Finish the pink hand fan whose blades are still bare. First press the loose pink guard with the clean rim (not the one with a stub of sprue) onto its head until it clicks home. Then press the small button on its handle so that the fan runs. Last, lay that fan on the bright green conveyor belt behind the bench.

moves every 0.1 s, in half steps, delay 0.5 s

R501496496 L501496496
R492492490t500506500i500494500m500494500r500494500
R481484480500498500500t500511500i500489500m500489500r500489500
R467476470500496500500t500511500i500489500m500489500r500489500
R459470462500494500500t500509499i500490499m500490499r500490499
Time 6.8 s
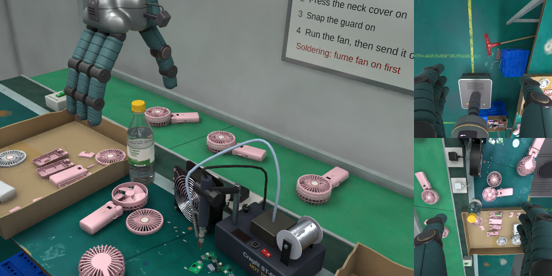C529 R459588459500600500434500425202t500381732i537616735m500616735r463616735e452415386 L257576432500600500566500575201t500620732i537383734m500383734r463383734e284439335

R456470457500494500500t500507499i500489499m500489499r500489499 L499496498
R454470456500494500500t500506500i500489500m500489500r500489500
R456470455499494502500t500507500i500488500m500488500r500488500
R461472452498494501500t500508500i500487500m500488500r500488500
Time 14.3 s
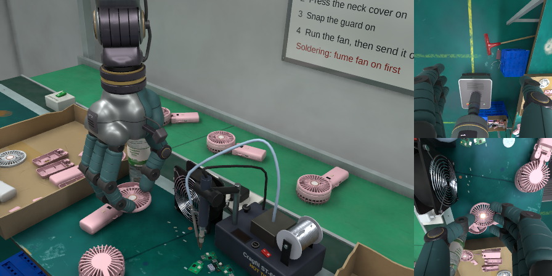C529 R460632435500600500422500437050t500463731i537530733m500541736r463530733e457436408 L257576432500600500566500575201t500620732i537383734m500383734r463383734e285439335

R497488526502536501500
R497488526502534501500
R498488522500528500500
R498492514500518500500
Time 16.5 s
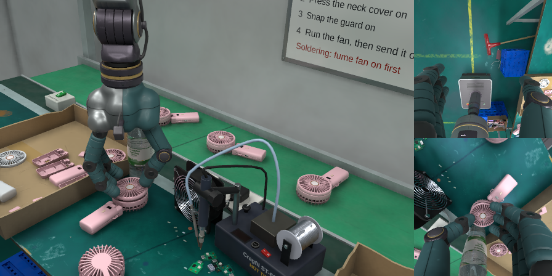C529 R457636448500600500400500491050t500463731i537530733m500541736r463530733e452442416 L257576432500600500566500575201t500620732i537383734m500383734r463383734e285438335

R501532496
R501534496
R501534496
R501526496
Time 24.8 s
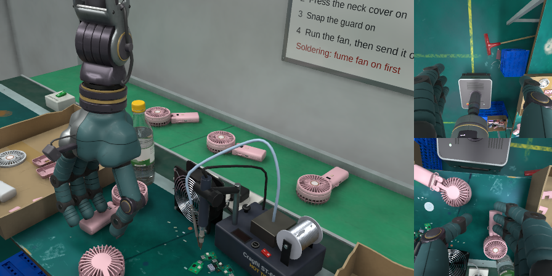C529 R448637418493599491418500558058t500455732i537541735m500542735r463542735e452439413 L257576432500600500566500575201t500620732i537383734m500383734r463383734e285439335

R500496500502498499500
L501494496
hold
hold
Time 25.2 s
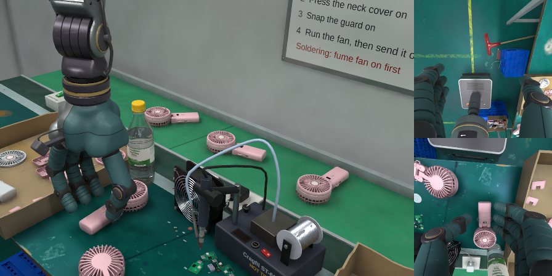C529 R444636427500600499419500558058t500455732i537541735m500542735r463542735e441438418 L257577432500600500566500575201t500620732i537383734m500383734r463383734e285439335

hold
R500518500
R501538502
R501542502 L501498498
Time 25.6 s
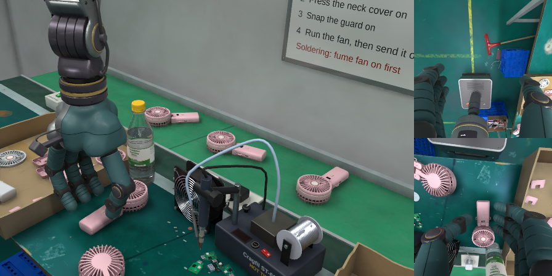C529 R444636428500600500418500558058t500455732i537541735m500542735r463542735e440438418 L257576431500600500566500575201t500620732i537383734m500383734r463383734e285438335

R500528500
R499512496
hold
hold
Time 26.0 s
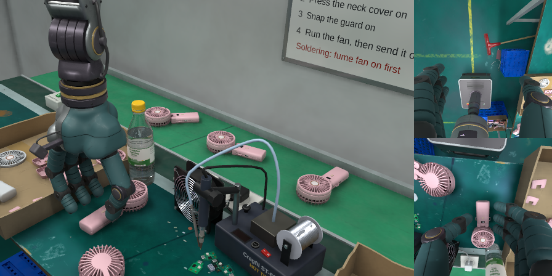C529 R444641428500600500418500558058t500455732i537541735m500542735r463542735e440442421 L257576431500600500566500575201t500620732i537383734m500383734r463383734e285438335

Rt500504500i500497500m500497500r500497500
Rt500509500i500492500m500492500r500492500
Rt500513500i500488500m500488500r500488500
R501496498t500513500i500488500m500488500r500488500
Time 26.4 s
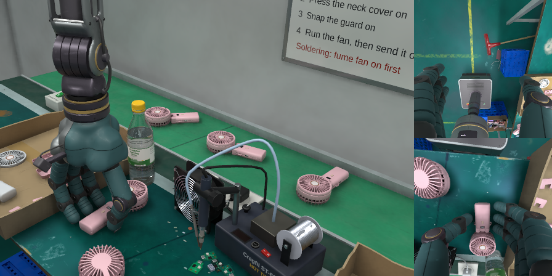C529 R444645428500600500418500558058t500455732i537541735m500542735r463542735e441446424 L257576432500600500566500575201t500620732i537383734m500383734r463383734e285438335

Rt500503499i500499500m500499500r500499500
Rt500507497i500498499m500499499r500499499
Rt500513494i500495497m500496497r500496497
Rt500515494i500493497m500493497r500494497
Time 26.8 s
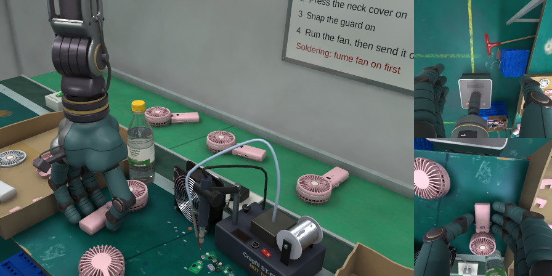C529 R444645428500600500418500558043t500463732i537534735m500534735r463535735e441446424 L257577432500600500566500575201t500620732i537383734m500383734r463383734e285439335

Rt500515495i500491497m500491497r500492497
R499488498r500491498
R501478498m500491498
R501464498
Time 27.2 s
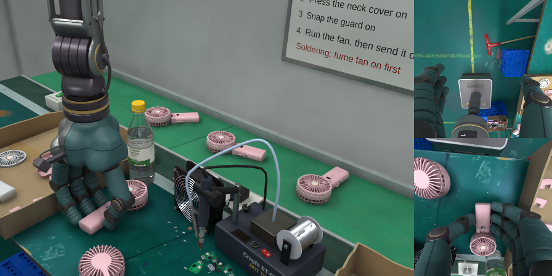C529 R444645428500600500418500558038t500467732i537532735m500533734r463532734e441446424 L257577432500600500566500575201t500620732i537383734m500383734r463383734e285439335

R501454498
R501454498
R501462498
R501476498
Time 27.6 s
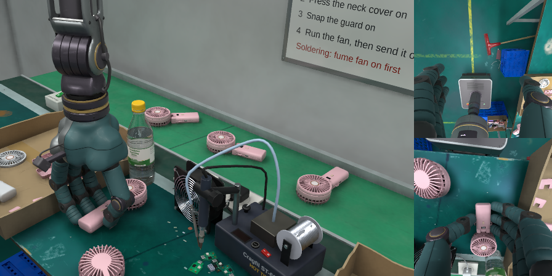C529 R444644428500600500418500558037t500467731i537532734m500532734r463532734e441444423 L257577432500600500566500575201t500620732i537383734m500383734r463383734e285439335

R501486498
hold
hold
hold
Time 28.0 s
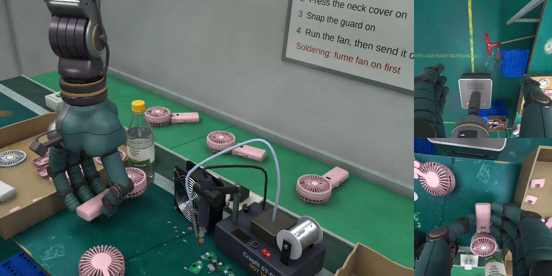C529 R444635428500600500418500558037t500467731i537532734m500532734r463532734e440436418 L257576431500600500566500575201t500620732i537383734m500383734r463383734e285439335

R498464491502502501500
R498428485502504501500
R498400483500504500500
R498394483500504500500e469420425
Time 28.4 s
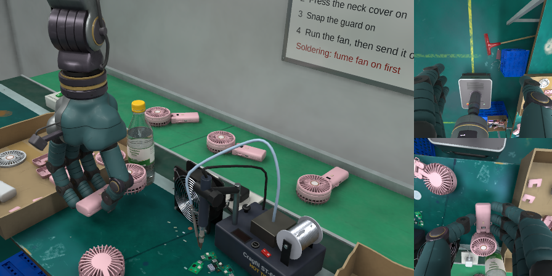C529 R444634428500600500418500558037t500467731i537532734m500532734r463532734e439435417 L257577432500600500566500575201t500620732i537383734m500383734r463383734e285439335

R498392485498506499500e467420416
R497390489498506501500e473426408
R504390495498504501500
R511394507498504499500
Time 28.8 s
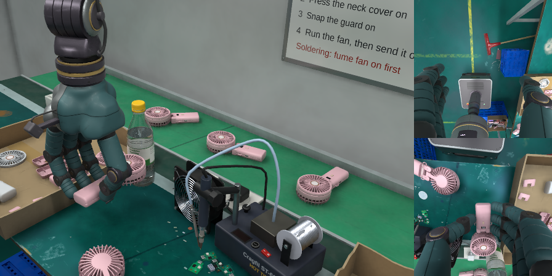C529 R444622427500600501419500559037t500467731i537532734m500532734r463532734e438424407 L257576431500600499566501575201t500620732i537383734m500383734r463383734e285439335

R529412531498506499500
R544432558
R556460577498504501500
R561482587498504499500
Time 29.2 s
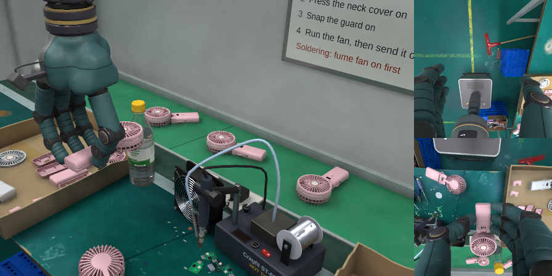C529 R443598425500600501421499562037t500467731i537532734m500532734r463532734e433407385 L257577432500600499566500575201t500620732i537383734m500383734r463383734e285439335

R563496590499506498500
R561496589
R561496587502504499500
R563496588505504497500
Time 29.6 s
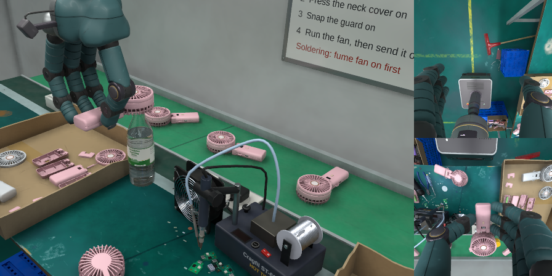C529 R451584436499600500424499565037t500467731i537532734m500532734r463532734e434403377 L257576431500600500566500575201t500620732i537383734m500383734r463383734e285439335

R561496589505506497500
R559498589
R556506590505504497500
R553518589505504497500
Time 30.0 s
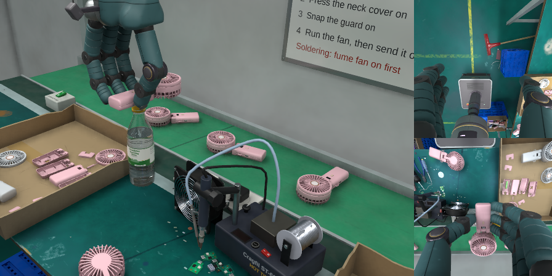C529 R464584455499600498426501567037t500467731i537532734m500532734r463532734e434411391 L257577432500600500566500575201t500620732i537383734m500383734r463383734e285438335

R540534588505506497500
R529550585
R516564579505504495500
R509572573505504495500
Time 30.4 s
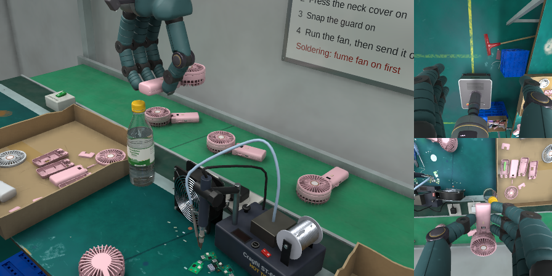C529 R476585475499600498428500570037t500467731i537532734m500532734r463532734e436421404 L257577432500600500566500575201t500620732i537383734m500383734r463383734e285438335

R501576571505504497500
R500578568507504498500
R500578568507504498500
R502578569507504498500t500513496m500491497
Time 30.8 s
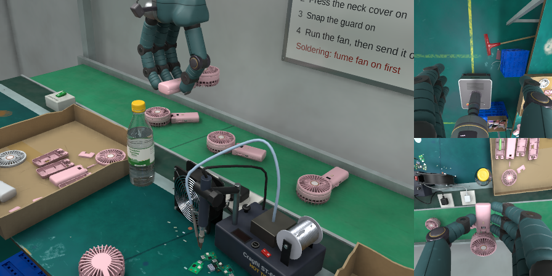C529 R483596494499600498431501572037t500467731i537532734m500532734r463532734e438438419 L257577432500600500566500575201t500620732i537383734m500383734r463383734e285438335

R500580568505504497500
R499582564505504497500
R500584554507504498500
R502580540507504498500
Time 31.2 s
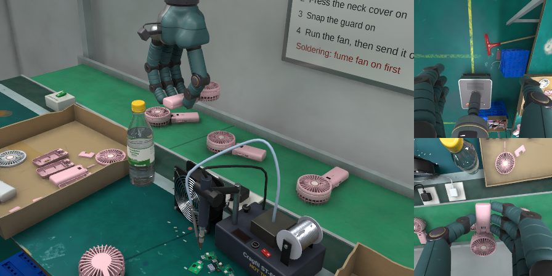C529 R483613509499600497433501574037t500467731i537532734m500532734r463532734e440459432 L257577432500600500566500575201t500620732i537383734m500383734r463383734e285438335

R501570521
R500554506
R501538498507500498500
R501522496
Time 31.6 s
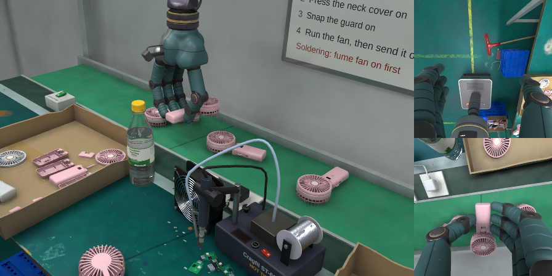C529 R483631523499600497435502576037t500467731i537532734m500532734r463532734e441483440 L257577432500600500566500575201t500620732i537383734m500383734r463383734e285438335

R499508496
R501498498
hold
hold
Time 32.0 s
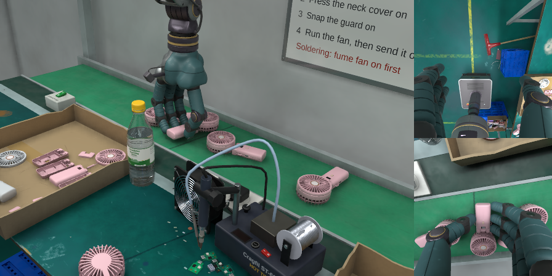C529 R483644526499600498436501577037t500467731i537532734m500532734r463532734e442496442 L257576432500600500566500575201t500620732i537383734m500383734r463383734e284438335

hold
hold
R501498496
R501502496
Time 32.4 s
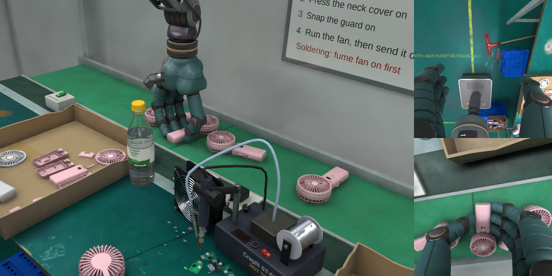C529 R483646526500600500436500577037t500467731i537532734m500532734r463532734e441496442 L257577431500600500566500575201t500620732i537383734m500383734r463383734e284438335

hold
hold
hold
Rt500510497i500493498m500494498r500494498
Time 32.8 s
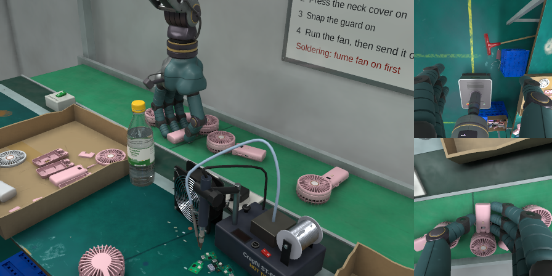C529 R483646526500600500436500577037t500467731i537532734m500532734r463532734e442496442 L257577432500600500566500575201t500620732i537383734m500383734r463383734e285438335

Rt500503499i500498499m500498499r500498499
Rt500499500i500501500m500501500r500501500
Rt500499500i500501500m500501500r500501500
Rt500498500i500502500m500502500r500502500
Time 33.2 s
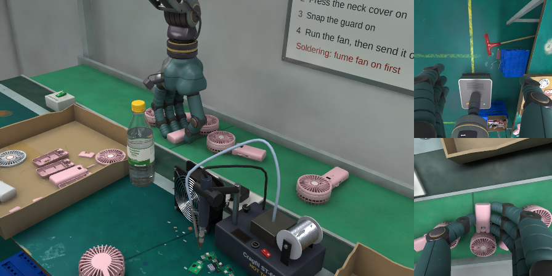C529 R483646526500600500436500577037t500467731i537532734m500532734r463532734e442496442 L257577431500600500566500575201t500620732i537383734m500383734r463383734e285438335

Rt500497500i500502500m500502500r500502500
Rt500493500i500506500m500506500r500506500
Rt500488501i500510501m500508501r500509501
Rt500488501i500510501m500509501r500510501
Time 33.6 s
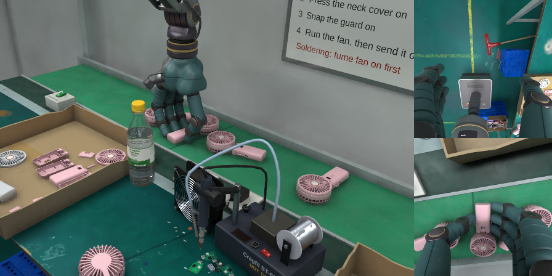C529 R483646526500600500436500577039t500466731i537533734m500533734r463533734e442496442 L257577432500600500566500575201t500620732i537383734m500383734r463383734e285438335

Rt500489501i500509501m500508501r500509501
R497498497i500507501
R497482497t500497501i500502501m500502501r500502501
R499458498t500501500i500501500m500499500r500501500
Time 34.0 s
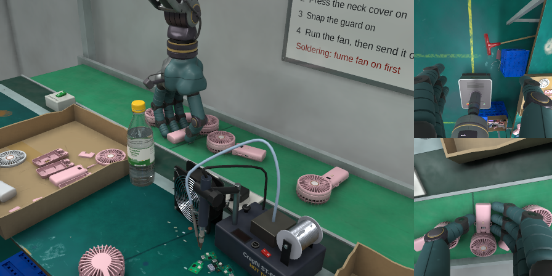C529 R483646526500600500436500577049t500461731i537538734m500538734r463538734e442496442 L257577432500600500566500575201t500620732i537383734m500383734r463383734e285438335

R501426496t500501500m500501500r500501500
R501406496t500496500i500504500m500505500r500504500
R499398496t500493500i500507500m500508500r500507500
R499400496t500493500m500507500
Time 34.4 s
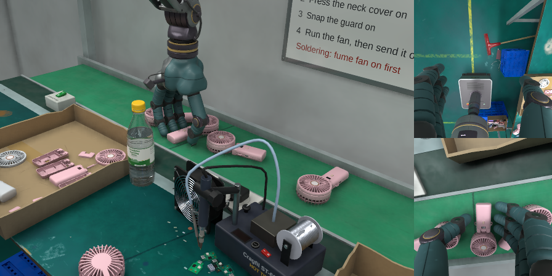C529 R483646526500600500436500577065t500451732i537546735m500545735r463546735e442495442 L257577432500600500566500575201t500620732i537383734m500383734r463383734e285438335

R499416496i500504500
R501436496
R501464496e493506504
hold
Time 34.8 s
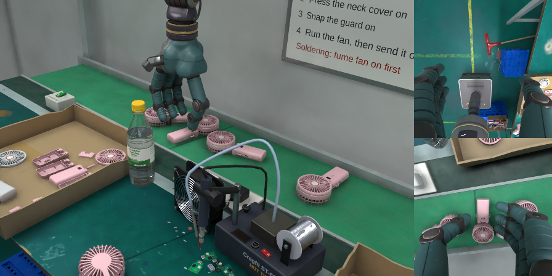C529 R483629526500600501436499577071t500449732i537549735m500548735r463549735e440481439 L257576431500600500566500575201t500620732i537383734m500383734r463383734e284438335

hold
hold
hold
hold
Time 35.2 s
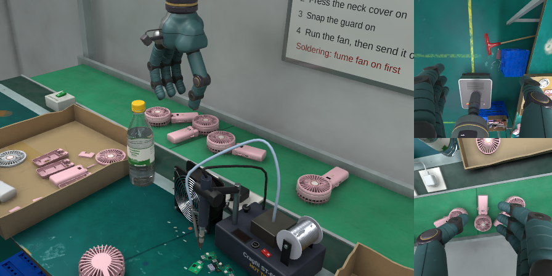C529 R483615526500600501436500577079t500445732i537552735m500552735r463552735e439472437 L257576431500600500566500575201t500620732i537383734m500383734r463383734e285438335

hold
hold
hold
R499494496
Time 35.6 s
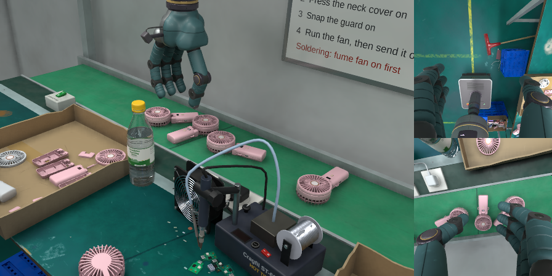C529 R483615526500600500436500577079t500445732i537552735m500552735r463552735e439473438 L257577432500600500566500575201t500620732i537383734m500383734r463383734e285438335

hold
hold
hold
hold
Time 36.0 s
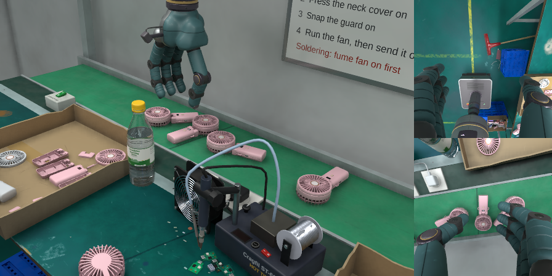C529 R483615526500600500436500577079t500445732i537552735m500552735r463552735e439473438 L257577432500600500566500575201t500620732i537383734m500383734r463383734e285438335

hold
hold
hold
hold
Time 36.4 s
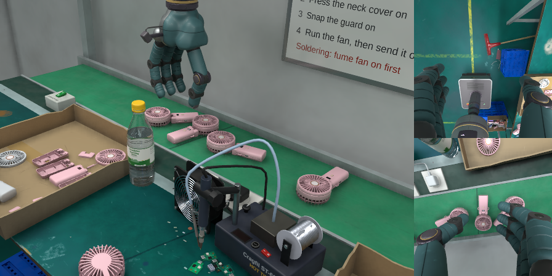C529 R483615526500600500436500577079t500445732i537552735m500552735r463552735e439472438 L257577432500600500566500575201t500620732i537383734m500383734r463383734e285438335

hold
hold
hold
hold
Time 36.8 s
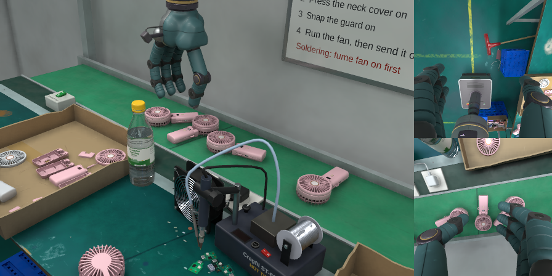C529 R483615526500600500436500577079t500445732i537552735m500552735r463552735e439472438 L257577432500600500566500575201t500620732i537383734m500383734r463383734e285438335

hold
hold
hold
hold
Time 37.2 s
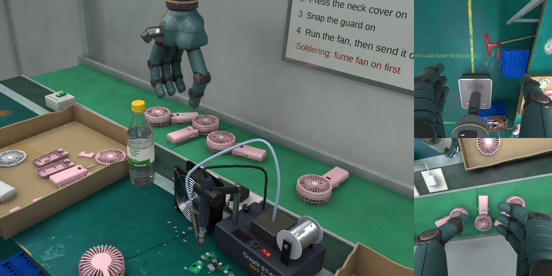C529 R483615526500600500436500577079t500445732i537552735m500552735r463552735e439472438 L257577432500600500566500575201t500620732i537383734m500383734r463383734e285438335

hold
hold
hold
hold
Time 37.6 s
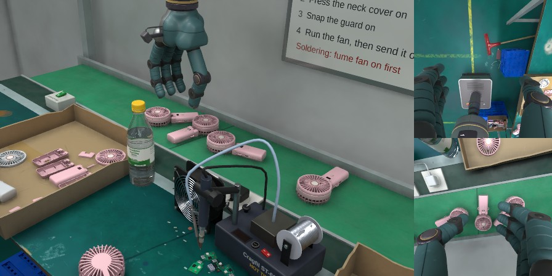C529 R483615526500600500436500577079t500445732i537552735m500552735r463552735e439472438 L257577432500600500566500575201t500620732i537383734m500383734r463383734e285438335

done
